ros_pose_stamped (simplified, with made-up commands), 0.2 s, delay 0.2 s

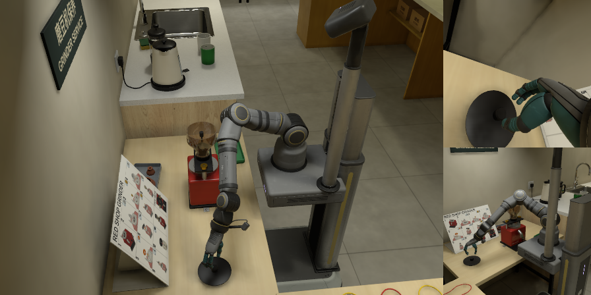R 401 405 70, 0 0 -100, 64 77 0, 38, tips 12 14 105, 20 64 106, 5 65 105. Base. Camera 433 1270 1252, -6 -78 -62, -100 8 -1
pose: {position: {x: 0.4009, y: 0.4047, z: 0.0705}, orientation: {x: 0.340, y: 0.940, z: 0.001, w: 0.001}}
gripper: {position: 0.0381}
thumb: {thumb_x: 0.0121, thumb_y: 0.0138, thumb_z: 0.1048}
index: {index_x: 0.0201, index_y: 0.0643, index_z: 0.1056}
middle: {middle_x: 0.0054, middle_y: 0.0647, middle_z: 0.1051}
base: {forward: 0.0000, left: 0.0000, turn_left: 0.000}

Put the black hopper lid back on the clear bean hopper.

pose: {position: {x: 0.4011, y: 0.4054, z: 0.0327}, orientation: {x: 0.344, y: 0.939, z: 0.001, w: 0.002}}
gripper: {position: 0.0241}
thumb: {thumb_x: 0.0129, thumb_y: 0.0221, thumb_z: 0.1049}
index: {index_x: 0.0201, index_y: 0.0563, index_z: 0.1056}
middle: {middle_x: 0.0054, middle_y: 0.0585, middle_z: 0.1051}
base: {forward: 0.0002, left: -0.0001, turn_left: 0.000}
